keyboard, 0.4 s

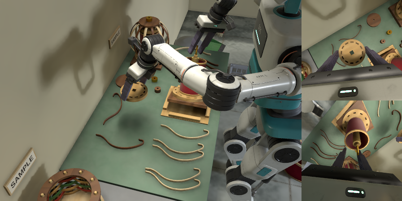R 192 732 1112, -36 93 6, -86 -30 -42, 44. L -72 768 896, -30 93 23, 61 0 80, 106. Base. Camera 958, 0 68 73, 100 1 0

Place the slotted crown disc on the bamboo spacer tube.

R> d23 r18 w70 k12 e37 l4 x23 L> d68 r52 w31 x10
